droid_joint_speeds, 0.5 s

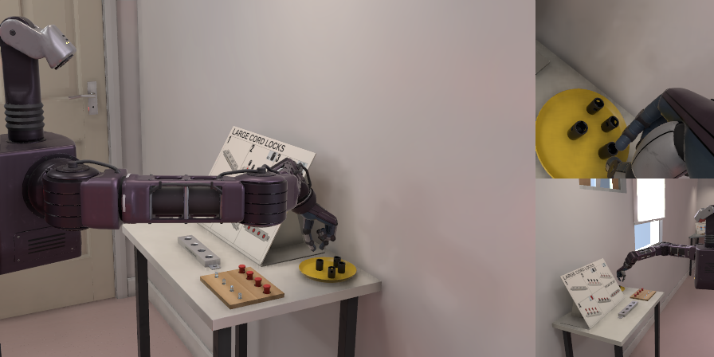R joints 90 39 -95 86 56 -69 70, 624 -178 79, -1 0 -100, 97 -26 -1, 2, tips 13 28 102, 14 49 103, 5 36 61, -8 34 55, -18 33 49. Torso joints 577. Base. Camera -300 -1129 583, 61 75 -25, 78 -63 2

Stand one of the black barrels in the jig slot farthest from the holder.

[-0.10, -0.24, 0.01, -0.35, -0.04, 0.12, -0.05, 0.81, 0.000, -0.027, 0.006, -0.002, 0.024, 0.007, 0.000, 0.000, 0.000, 0.000, 0.000, 0.000, 0.000, 0.000, 0.000, 0.000, 0.000, 0.000, 0.000]
